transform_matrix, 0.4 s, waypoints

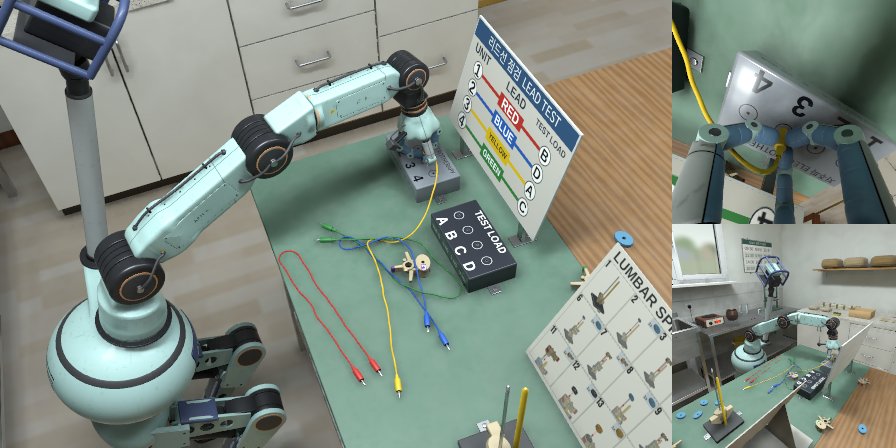R 685 92 59, 13 -7 -99, 3 100 -6, 9, tips 0 -14 131, 9 5 130, -10 7 130. Base. Camera 178 -1123 1322, 15 65 -74, 94 -32 -10
matrix: -0.992 0.026 0.126 0.685 0.018 0.998 -0.065 0.092 -0.127 -0.063 -0.990 0.059; gripper: 0.009; thumb: 0.000 -0.014 0.131; index: 0.009 0.005 0.130; middle: -0.010 0.007 0.130
base: 0.000 0.000 0.000

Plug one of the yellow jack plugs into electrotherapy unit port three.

matrix: -0.992 0.026 0.122 0.686 0.018 0.998 -0.066 0.091 -0.124 -0.063 -0.990 0.060; gripper: 0.027; thumb: 0.000 -0.021 0.133; index: 0.019 0.010 0.133; middle: -0.020 0.011 0.133
